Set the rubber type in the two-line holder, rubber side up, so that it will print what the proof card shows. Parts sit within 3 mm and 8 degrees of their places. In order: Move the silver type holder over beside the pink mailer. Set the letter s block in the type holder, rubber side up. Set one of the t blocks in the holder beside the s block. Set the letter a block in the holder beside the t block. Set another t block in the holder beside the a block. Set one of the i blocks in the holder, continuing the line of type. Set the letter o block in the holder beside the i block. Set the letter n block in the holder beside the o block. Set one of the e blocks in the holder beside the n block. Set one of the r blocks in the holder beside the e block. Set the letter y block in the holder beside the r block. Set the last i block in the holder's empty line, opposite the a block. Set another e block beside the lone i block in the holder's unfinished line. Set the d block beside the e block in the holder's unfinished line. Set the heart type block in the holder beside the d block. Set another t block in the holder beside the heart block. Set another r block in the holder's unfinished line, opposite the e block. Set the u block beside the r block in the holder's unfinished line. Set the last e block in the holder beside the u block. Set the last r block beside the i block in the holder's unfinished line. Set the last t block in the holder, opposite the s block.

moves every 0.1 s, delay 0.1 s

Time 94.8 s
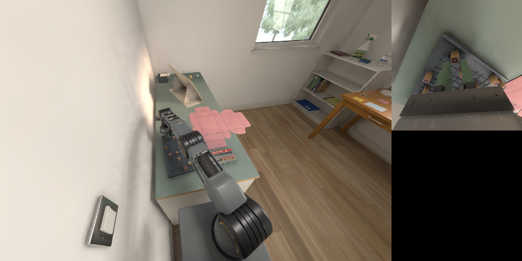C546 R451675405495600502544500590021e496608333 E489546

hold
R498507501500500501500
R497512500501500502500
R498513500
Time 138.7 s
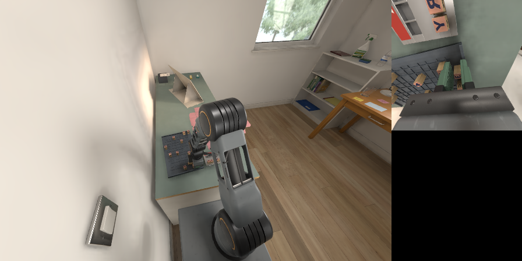C546 R502680348500600500524500403018e517556313 E489546

R501500500
hold
hold
R500499500
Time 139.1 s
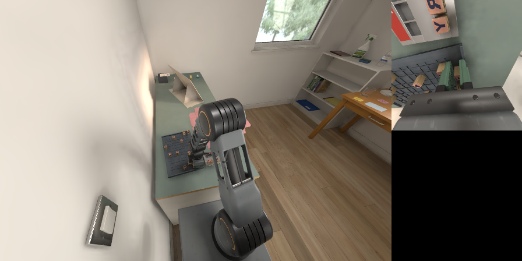C546 R502680349500600500524500403014e517556313 E489546

R500494500
R500488500
R500480500
R500476500
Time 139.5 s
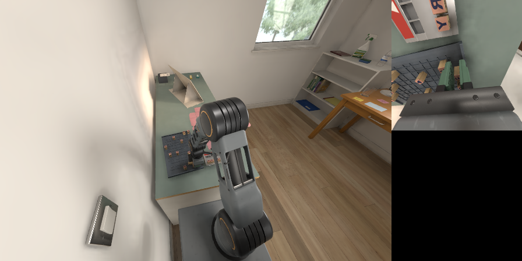C546 R502675348500600500524500403014e519553309 E489546

R502481501500495500500
R505490503500488500500
R511493506500477500500
R515494508500467500500
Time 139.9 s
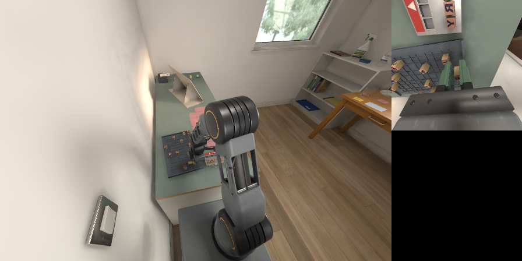C546 R504669350500600500542500409014e522549305 E489546

R519496510500457500500
R522499512500451500500
R523500512500449499500
R523500512500448499500
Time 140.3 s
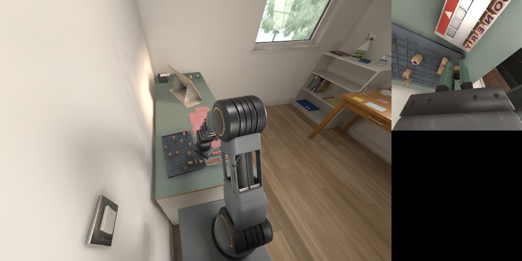C546 R513668355500600500591500458014e526550307 E489546

R523500512500448500500
R523500512500448500500
R522500512500448499500
R522500512501448499500
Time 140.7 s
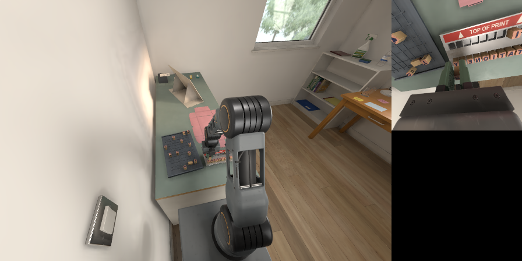C546 R523668360500600500594500535014e530551310 E489546

R522500512500449500500
R523501512500449500500
R523503512500448500500
R522504511500449500500
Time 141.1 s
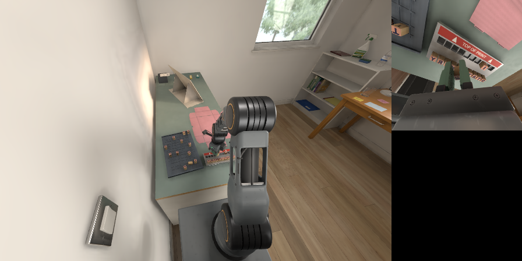C546 R533669366500600500542501591014e535553313 E489546

R520506510500454499500
R517506509501461499500
R511505506501472500500
R507503504500483500500
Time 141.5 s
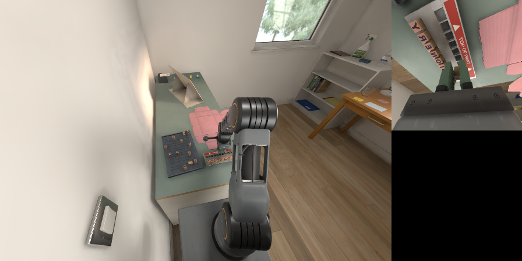C546 R540671369500600500486500599014e538556316 E489546

R503501501500492500500
hold
R500500500
hold
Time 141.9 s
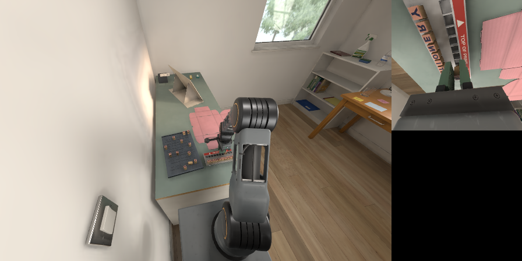C546 R541671370500600500478500598014e539556317 E489546

hold
R500505499
R500510499
R500512499
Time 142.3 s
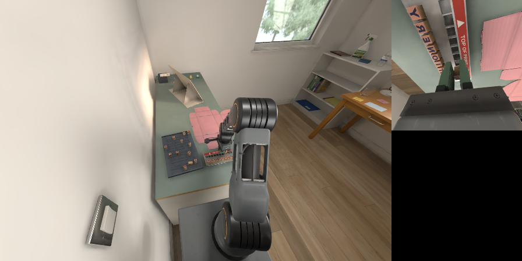C546 R541673370500600500479500598014e539556317 E489546

R500510500
R500509500
R500508500
R500508500
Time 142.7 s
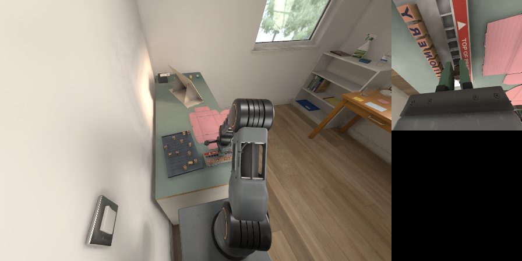C546 R541678370500600500479500598014e539559320 E489546

R500508499
R500506499
hold
hold
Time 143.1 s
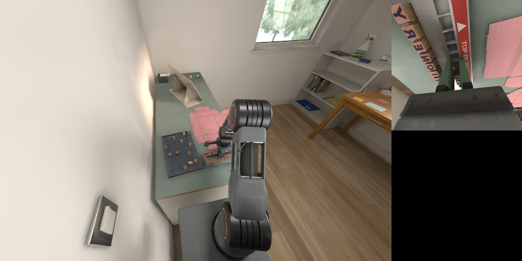C546 R541680370500600500479500598014e539560322 E489546

R500500499499500500510
R500500499500500500507
R500500499500500500500
hold
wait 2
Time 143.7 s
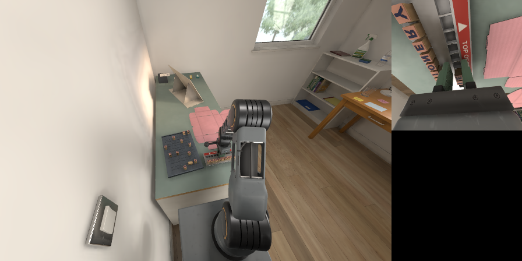C546 R541680370500600500478500598021e539560322 E489546

R500499501
R500491500
R499482501
R495484504500499500500
R489491508500498500500
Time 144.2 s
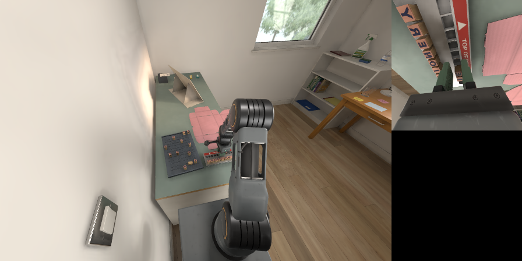C546 R540675370500600500478500598021e538558319 E489546

R478494516500497500500
R468493522500496500500
R458495529500494500500
R452499534500493500500
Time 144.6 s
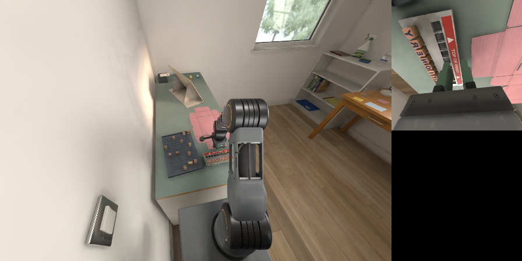C546 R529672378500600500473500596021e532561322 E489546

R450501535500493500500
R449501535500493501500
R449501536500493501500
R449502536500493500500
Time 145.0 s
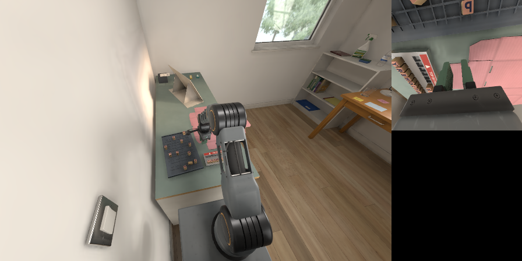C546 R510672391500600500464500593021e523569327 E489546

R449503536501493500500
R451505535501493501500
R456507532500494501500
R464507526500495500500
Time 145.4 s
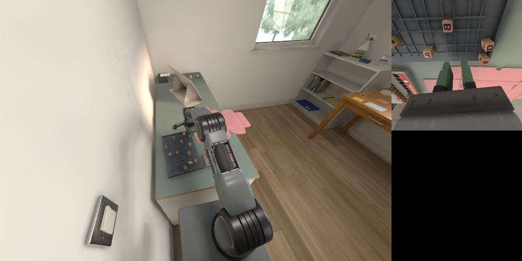C546 R485673408500600500453501588021e510593336 E489546

R475505518501496500500
R485503511
R494502506
hold
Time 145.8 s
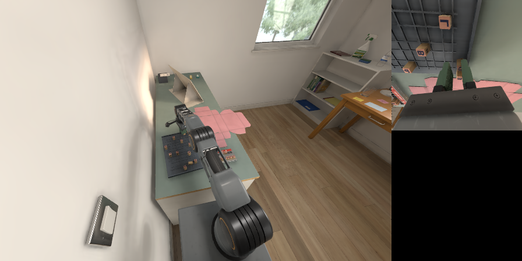C546 R475675415501600500449500586021e506609338 E489546

hold
hold
R499501500
R498503500
R498506500
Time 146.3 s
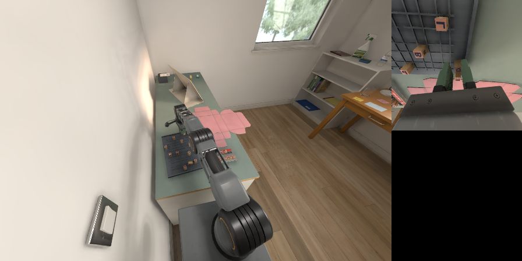C546 R474676415500600500449500586021e506609338 E489546

R499509500
R500509500
R500508500500499500488
R500505500
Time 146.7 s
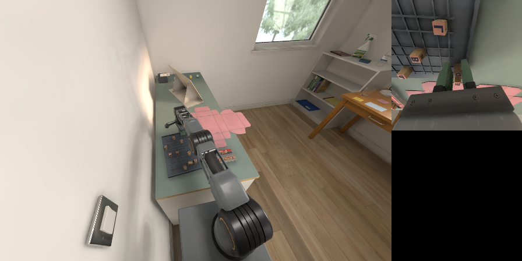C546 R474679415500600500449500586021e506613338 E489546

R500502500
hold
R500499500
R500494500
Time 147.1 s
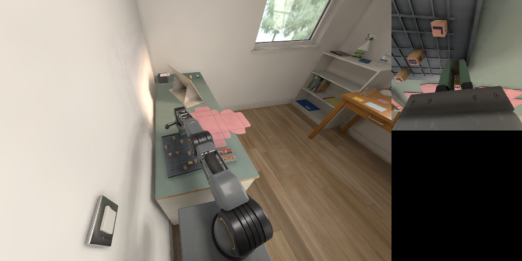C546 R474680415500600500449500586014e506613338 E489546

R500488500
R500480500
R501477500
R505481497500501500500
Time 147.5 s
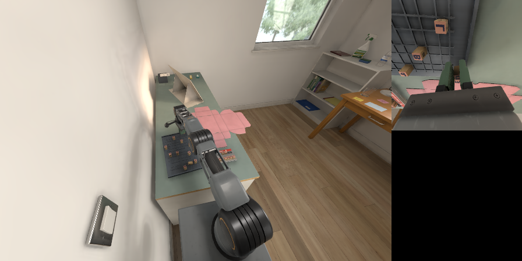C546 R474675415500600500449500586014e506609338 E489546

R511490492499502500500
R520493486500503500500
R530493478500505500500
R540494470500506500500
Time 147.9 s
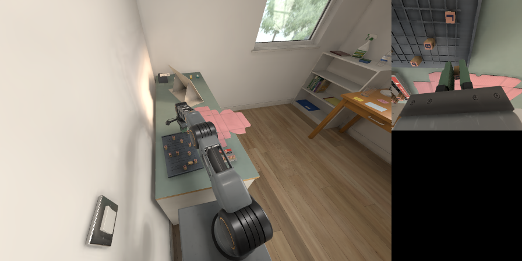C546 R481669410500600500452500588014e511588335 E489546

R546498465500506500500
R548500463499507500500
R549501462499508500500
R550502462499507499500
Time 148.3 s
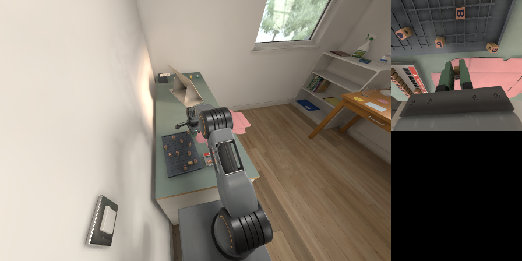C546 R501668396499600501461499592014e521569327 E489546

R549502462499507499500
R549504462499507500500
R548505464499507500500
R542506468499506499500
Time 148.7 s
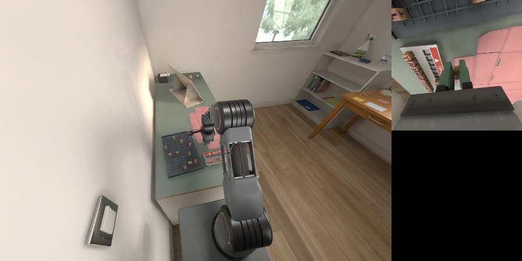C546 R523669379499600501471499596014e531558319 E489546

R534506474499505499500
R524505482
R514503490500502500500
R507502495
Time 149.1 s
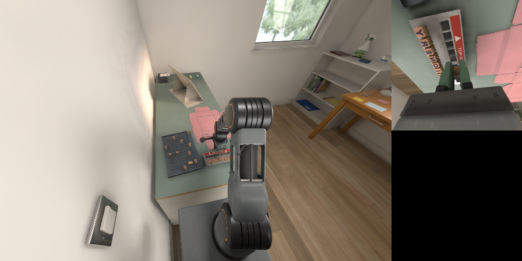C546 R535671370500600500477500597014e536556317 E489546

hold
R500500500
hold
hold
